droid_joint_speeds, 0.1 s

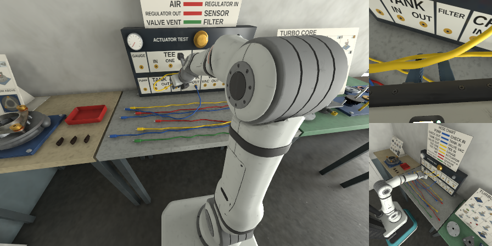R joints -4 6 105 30 28 -42, 645 96 953, 66 29 -70, 41 -91 1, 23. Torso joints 242. Base. Camera 5 138 1278, 72 -10 -69, -14 -99 0

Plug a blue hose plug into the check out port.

[-0.26, 0.07, -0.07, 0.37, 0.23, -0.62, 0.79, 0.000, 0.000, 0.000, 0.00]
